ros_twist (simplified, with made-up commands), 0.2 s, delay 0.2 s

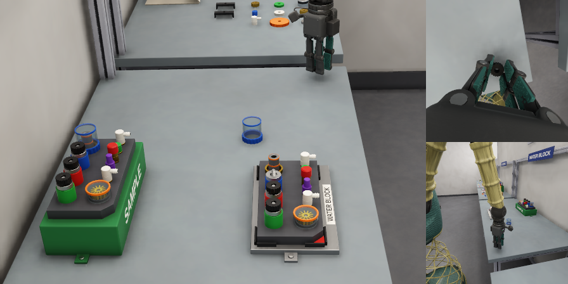R 410 -512 902, 0 1 -100, -90 -44 -1, 24. Camera 1275 919 1684, -31 -80 -52, -92 39 -5

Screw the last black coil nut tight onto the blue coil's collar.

twist: {linear: {x: 0.179, y: 0.220, z: 0.062}, angular: {x: 0.01, y: 0.00, z: 0.32}}
gripper: {position: 0.018}
